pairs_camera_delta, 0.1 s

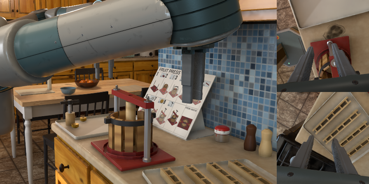R 134 11 809, -1 98 18, 58 -14 80, 44. L -138 -67 1319, 0 98 18, 90 -7 42, 44. Base. Camera 443, 1 -98 -18

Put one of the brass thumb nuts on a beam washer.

R: position x=-1 y=+0 z=+1 rotation rx=-0.1 ry=+0.0 rz=-0.1 | L: position x=-58 y=+24 z=+58 rotation rx=+0.0 ry=+2.4 rz=+1.0 | base forward=+0 left=+0 turn_left=+0.0
